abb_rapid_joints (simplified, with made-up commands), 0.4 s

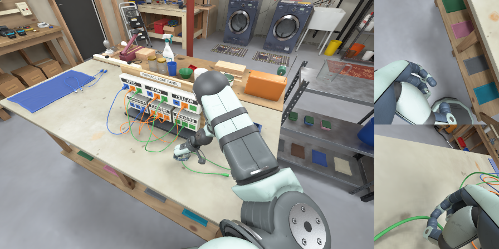R joints 113 14 -25 105 -52 8 -67, 451 -269 22, 0 -1 -100, 69 73 -1, 0, tips 15 31 91, 16 42 92, 5 38 52, -8 36 47. L joints 165 28 -21 95 -16 -61 41, 460 328 345, -20 -79 -57, -58 -37 72, 20, tips 14 -17 90, 14 -62 91, 5 -37 62, -8 -34 55. Torso joints 827. Base. Head -37 46. Camera 119 -48 682, 55 -42 -72, -61 -79 0
T_ROB_R: MoveAbsJ [112.7,14.3,-25.4,105.4,-51.9,7.6,-67.2], v10, fine, tool0;
T_ROB_R: g_MoveTo 0.0;
T_ROB_R: Set_thumb [14.8,31.1,90.7];
T_ROB_R: Set_index [15.9,42.5,92.1];
T_ROB_R: Set_middle [5.3,38.2,52.3];
T_ROB_R: Set_ring [-8.3,35.9,46.9];
T_ROB_L: MoveAbsJ [165.0,27.8,-20.7,94.8,-15.5,-60.8,40.7], v10, fine, tool0;
T_ROB_L: g_MoveTo 19.6;
T_ROB_L: Set_thumb [13.6,-17.0,90.3];
T_ROB_L: Set_index [13.8,-61.7,91.3];
T_ROB_L: Set_middle [5.3,-36.7,62.1];
T_ROB_L: Set_ring [-8.1,-33.7,55.3];
Set_torso [827.3];
Set_base [0.0,0.0,0.0];
Set_head [-37.5,45.9];

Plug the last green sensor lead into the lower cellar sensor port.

T_ROB_R: MoveAbsJ [112.6,14.2,-25.3,105.4,-51.8,7.7,-67.1], v10, fine, tool0;
T_ROB_R: g_MoveTo 17.8;
T_ROB_R: Set_thumb [13.7,17.8,90.0];
T_ROB_R: Set_index [13.8,61.0,90.9];
T_ROB_R: Set_middle [5.3,36.7,61.4];
T_ROB_R: Set_ring [-8.3,33.9,53.3];
T_ROB_L: MoveAbsJ [165.0,27.9,-20.6,94.8,-15.5,-60.8,40.7], v10, fine, tool0;
T_ROB_L: g_MoveTo 19.8;
T_ROB_L: Set_thumb [13.5,-17.1,90.2];
T_ROB_L: Set_index [13.3,-61.8,91.1];
T_ROB_L: Set_middle [5.4,-36.7,61.5];
T_ROB_L: Set_ring [-8.2,-33.7,55.4];
Set_head [-37.4,45.9];
